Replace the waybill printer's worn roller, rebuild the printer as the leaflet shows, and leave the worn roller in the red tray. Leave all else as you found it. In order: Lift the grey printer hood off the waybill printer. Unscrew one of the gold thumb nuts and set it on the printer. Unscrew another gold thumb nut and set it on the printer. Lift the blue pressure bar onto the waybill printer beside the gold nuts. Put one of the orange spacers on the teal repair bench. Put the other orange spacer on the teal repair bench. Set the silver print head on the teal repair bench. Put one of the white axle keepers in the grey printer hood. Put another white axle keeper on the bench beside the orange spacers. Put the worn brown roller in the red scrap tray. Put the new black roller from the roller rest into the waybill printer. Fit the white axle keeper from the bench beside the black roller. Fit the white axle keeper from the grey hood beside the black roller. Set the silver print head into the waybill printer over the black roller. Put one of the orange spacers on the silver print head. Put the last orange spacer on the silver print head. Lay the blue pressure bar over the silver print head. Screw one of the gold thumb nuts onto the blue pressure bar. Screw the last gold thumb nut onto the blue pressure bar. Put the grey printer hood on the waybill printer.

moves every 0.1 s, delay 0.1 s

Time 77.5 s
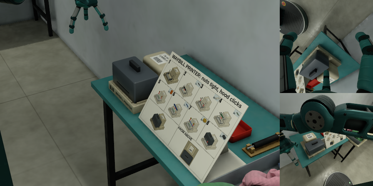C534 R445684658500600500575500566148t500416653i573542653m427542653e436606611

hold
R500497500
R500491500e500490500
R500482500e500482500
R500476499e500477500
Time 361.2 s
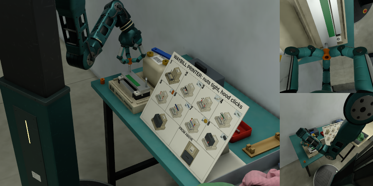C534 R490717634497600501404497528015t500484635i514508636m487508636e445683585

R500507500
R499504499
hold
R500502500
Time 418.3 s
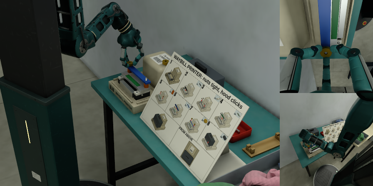C534 R490718634500600501401500513024t500480652i517510651m482510651e441666576

R500499501499553500500t500501499i499499499m502499499
R500499501499540500500t500499500i501501500m499500500
R501500501499500501500t500498500i501501500m499501500
R500500500499464501500t500498500i501501500m499501500
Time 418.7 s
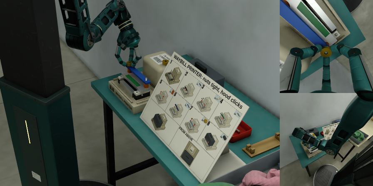C534 R490718634501600500427501569026t500478652i518510652m481511652e447665587

R500499499500449500500
R499499499500447500500
R499500499500447500500
R500501500501448500500t500503501i498499501m502499501
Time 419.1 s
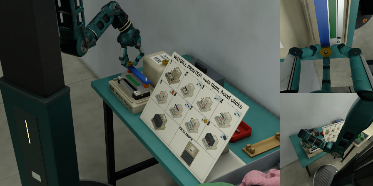C534 R489717634500600499400500500029t500476652i519511652m480511652e442666578

R501500500501450500500t500504501i497498501m503498501
R501500500501455500500t500499500i497498500
R500500500501472499500t500503498i497498498m503498498
R500499501501490499500t500507496i492495495m508495495
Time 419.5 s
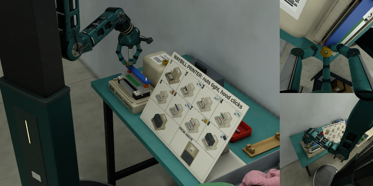C534 R490718634500600500423500436027t500477653i518510653m481511653e437665571

Rt500510496i488493494m511494494
Rt500508497i491495495m507496496
R501499501500504500500t500510496i487492493m511494495
R500499500500520501500t500519491i476486484m522487486
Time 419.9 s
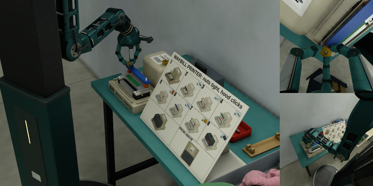C534 R490718634501600500426500433024t500479652i517510652m483510652e436665570

R500499500500538501500t500530482i464479471m534480473
R500499501500547500500t500531481i464479470m535480472
R501499501500548499500t500525486i471483479m528484480
R501499501500548499500t500527485i469482477m530483478
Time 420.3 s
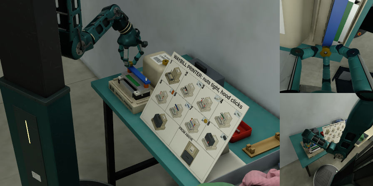C534 R489718634500600500401500483021t500479652i515509651m484509651e439666573

R501499500500548500500t500522488i474485482m525486483
R501499500500548501500t500508497i490494496m509495496
R501498500499542501500t500499500i501500500m500500501
R501499499499509500500t500499500m499500500
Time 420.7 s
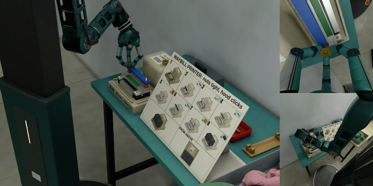C534 R489718634500600501410500544022t500479652i516509652m484509651e444665583

R501500498499473500500t500499499i501501499m499501499
R500500498499455501500t500498500i500500499m499501499
R500500498500452500500t500498500
R500500499500452500500t500499500
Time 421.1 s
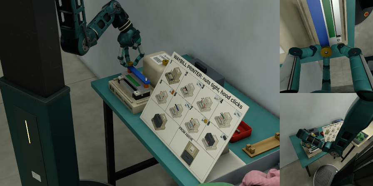C534 R490717634500600500401500515028t500476652i519511652m481511651e443666580

R500500500500452500500t500501501i499499501m498501501
R500500500500452500500t500503501i497499501
R500500500501455500500t500506501i501501501
R500500500501472500500t500511500
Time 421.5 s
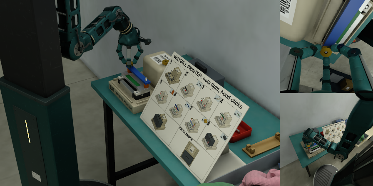C534 R490717634500600499416499446029t500477653i519511653m480512652e438666572

R500500500t500507497i490494496m508495497
Rt500519489i474485484m525486486
R498501499500500500500t500529479i462478470m536479472
Rt500532478i461477466m538478468
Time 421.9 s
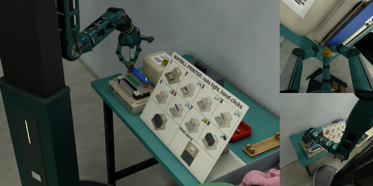C534 R490717634500600500426500433023t500481653i517510652m482511652e437665571

R498500499500504500500
R498499499500520501500t500530480
R497499499500538501500
R497500500500549500500i463478467
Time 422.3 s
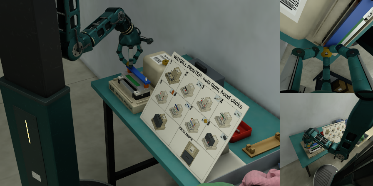C534 R490718634500600500414500449021t500483651i515509651m482511651e437666571

R497500501500553500500
R497499502500555499500
R498499503500556499500i465479468m539477467
R499499504500555500500
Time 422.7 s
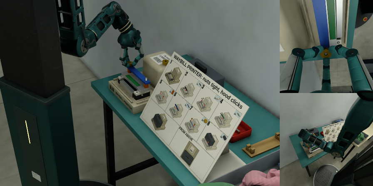C534 R490718633500600500403500523020t500483651i513508651m480511651e442666578

R500499504500554500500
R501499504499539499500t500529481i466480470m540476467
Rm537477468
R506498501500506499500t500534479i471483475m538476468
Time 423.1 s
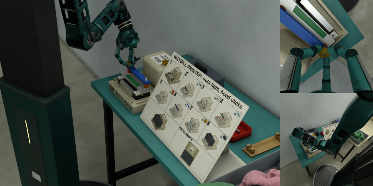C534 R488718634500600500433500574020t500479652i510506649m481511651e447665588

Rm538476468
Rt500530482i475485480m533478473
R507499501500503499500t500513494i489493493m516489492
Rt500499500i499500500m501500500
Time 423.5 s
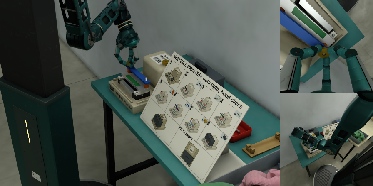C534 R488718634499600500433499575020t500479652i510506649m481511651e447665589

Rt500499500i501500500m499500500
R506499501t500499500
Rt500498500i500500499m500500499
Rt500497500i499499498m499501499
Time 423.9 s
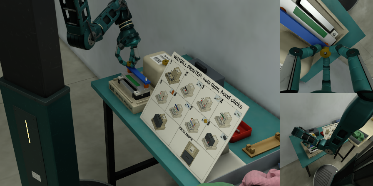C534 R489717634499600500435499576026t500477652i515508651m479512652e448665589

Rt500498500
Rt500500499i496498497
Rm501500500
Rt500501500i495497497
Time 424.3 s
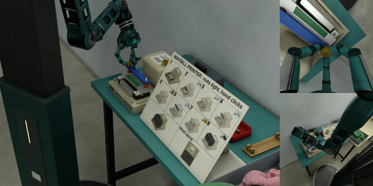C534 R489717634500600500435500576029t500475651i516509650m478513651e448665589

hold
Ri494497497
Rt500499500i495497497m499500500
Rt500496501i503502500m497502501
Ri506504501
Ri508505501m497502501
Rt500498500i507504502
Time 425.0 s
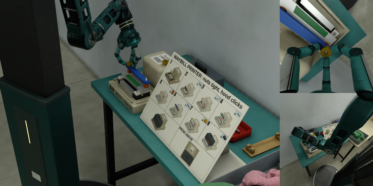C534 R490717634500600500435500576035t500472653i520511650m476514652e448665589

hold
hold
hold
hold
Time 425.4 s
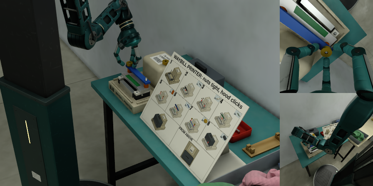C534 R490717634500600500435500576041t500471652i525514652m475514652e448665589

R500500500500493500500
R500500500500485500500
R500496500500487500500
R502489499500494500500
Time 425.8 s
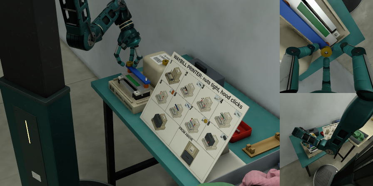C534 R490717634500600500426500567041t500471652i525514652m475514652e447665588

R511481496500493500500
R522475493500488500500t500502500i499500500m501499500
R534475489500482500500t500505499i495497499m505497499
R543479486500478499500t500501500i500500501m501500500
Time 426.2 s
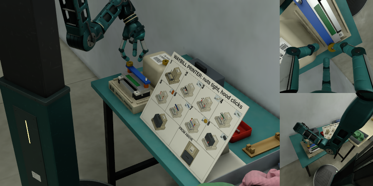C534 R496708632500600500416500555040t500472652i525514652m476514652e447665587

R547484485500476499500i500500501
R548489485500474499500
R546494485500475499500
R542499486500478499500
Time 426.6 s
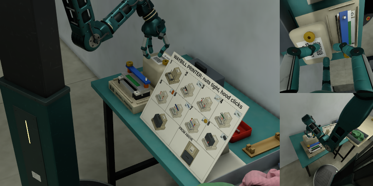C534 R514702626500600500403500525038t500472652i524514653m477513652e452664587

R528504491500485499500
R513509496500493500500
R504508499500497500500
hold
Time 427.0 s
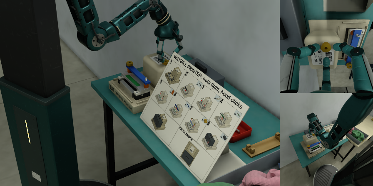C534 R527704622499600500400499502039t500472652i524514653m476514652e457664587

hold
hold
R500505500
R500509501t500503500i497498499m502499500
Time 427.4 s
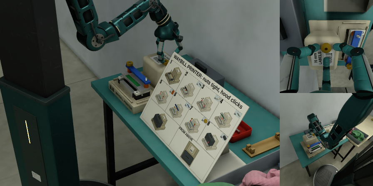C534 R527705622500600500400500501039t500472652i524514653m476514652e457664587

R500511501t500508500i492495499m507496500
R500509500t500512500i490494500m510494500
R500506500t500501499i498499499m502499499
Rt500503498i495497497m504498497
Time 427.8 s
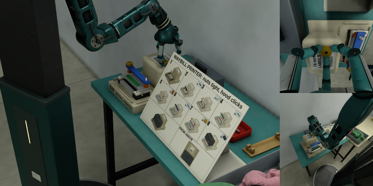C534 R527709622500600500400500501025t500480653i518511653m482511653e456664586

Rt500506496i490494494m509495495
Rt500509496i488493494m512493494
R500500500
hold
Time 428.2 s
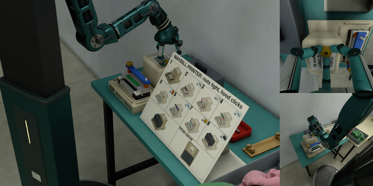C534 R528709622500600500400500501024t500480651i517510651m482510651e456664586

hold
R499494500
R497489498500499500500
R490486491500496500500
R479489481500492500500
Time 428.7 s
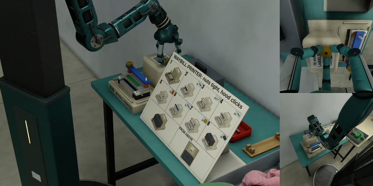C534 R527708622500600500400500501024t500480651i517510651m482510651e456664586

R471499473500489500500
R466510470500487500500
R468516472500487500500
R473516476500489500500
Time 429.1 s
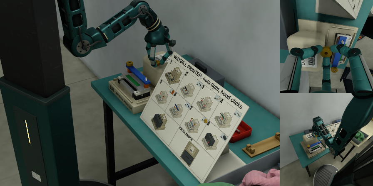C534 R515706611500600500401500485024t500480651i517510651m482510651e442666577

R483514485500494500500
R492511493500497500500
R498506497
R500502499
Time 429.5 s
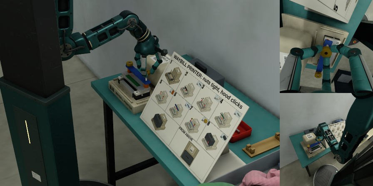C534 R507712604501600500403501474024t500480651i517510651m482510651e431665572

hold
hold
R500500500
R500502499
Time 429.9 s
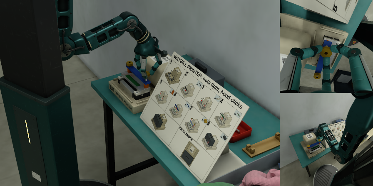C534 R507713604501600500403501474024t500480651i517510651m482510651e431665572

R500505499
R499508499
R499508500
R500507500
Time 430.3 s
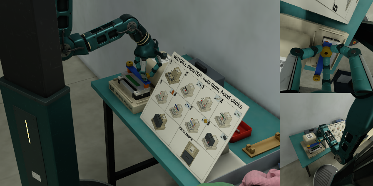C534 R507715603500600500403500474024t500480651i517510651m482510651e430665571

R500504500
hold
R500500500
hold
R500500500500503500500
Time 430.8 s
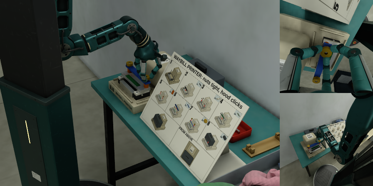C534 R507717604501600500403500474024t500480651i517510651m482510651e430665571

R500500501500520501500
R500500501500538501500
R500499501500547500500
R500499501500551499500
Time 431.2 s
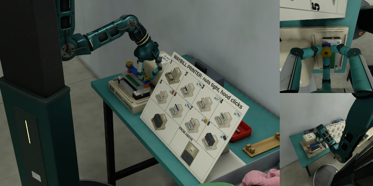C534 R507717604499600500401499512024t500480651i517510651m482510651e433665572

R500500502500553500500
R500500501500553500500t500506497i490494495m508495496
R501499501500553500500t500503499i496498498m503498498
R501499501499550501500t500499500i501500500m499500500
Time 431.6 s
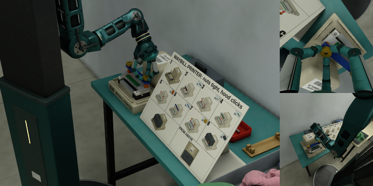C534 R507717604501600501439500579024t500480651i517510651m482510651e442666577

R501499501499517501500t500499500
R500500501500475501500t500498500i501501500m499501500
R499500500500453501500
R499500500500448500500
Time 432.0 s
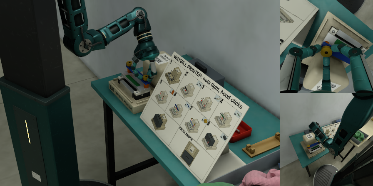C534 R507717604500600500441500581028t500477652i519511652m481511651e445666580

R499500500500447500500
R500500499500447500500t500499501i500500501m499501501
R501500500501450499500t500498501i497498501m502499501
R500500500501452499500
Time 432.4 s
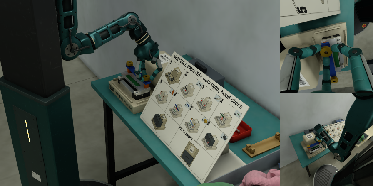C534 R507717604499600499401499515030t500476652i520511652m480512652e435666573

R500500499501477499500i499500500m503498500
R500499499500516499500t500503499i496498498m502499499
R500500500500541500500t500507498i491495496m507496497
R501500501500550500500t500511496i487493494m512493494
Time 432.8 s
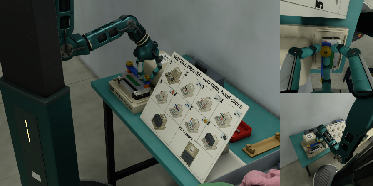C534 R506717604500600500400500505027t500476652i517510652m482511652e432665571

R501500501500552500500t500510496i487493493m513493493
R501500500500553500500
R501500500500553500500t500505498i493496497m506496497
R501500500499553501500t500501500i499500500m501500500
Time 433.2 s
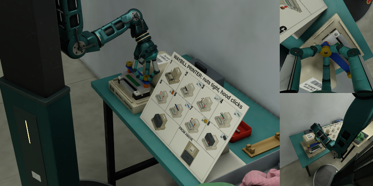C534 R507717604501600501433500574024t500478652i516509652m483510652e441666576

R501499500499532501500t500499500i501500500m499501500
R500500500499491501500t500498500i501501500m498501500
R499500500500460501500t500497500i501501500m498501500
R499500499500449500500t500498500
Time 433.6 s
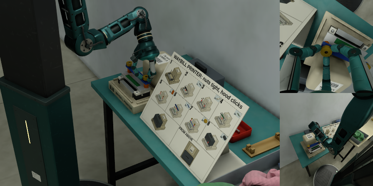C534 R507717604500600500448500585028t500476652i519511652m481511652e446666580

R499500499500447500500t500501500i500500499
R500500499500447500500t500501500
R500500499500449500500t500504501i497498500m503498501
R500500500501451499500
